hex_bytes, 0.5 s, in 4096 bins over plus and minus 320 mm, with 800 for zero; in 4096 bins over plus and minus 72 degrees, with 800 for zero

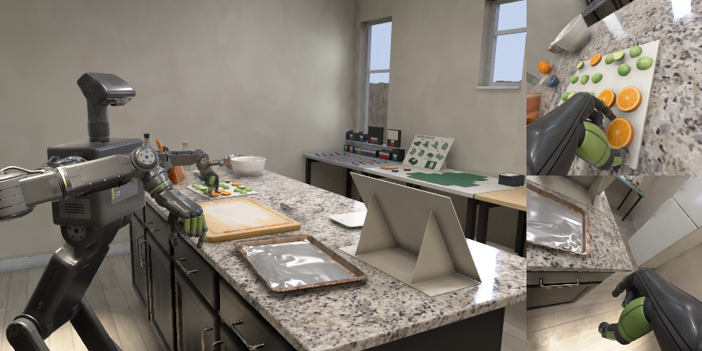R -186 364 1073, 0 100 0, 97 0 -22, 30, tips 15 15 125, 15 78 125, 7 44 74, -9 41 66, -21 39 60. L -252 508 2261, 1 100 -1, -32 0 -95, 31, tips 15 -15 124, 15 -78 125, 6 -44 66, -9 -40 59, -21 -41 54. Base. Camera 534, 0 18 98, 100 0 0

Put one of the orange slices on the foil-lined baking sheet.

7FF7FF800800800800AFA8008008008008008008008008008008008008008008009599C16FB8058038ECD6D8047F97FB8008008008007F97F37FA7FA7FF7FD7F87F6800800800
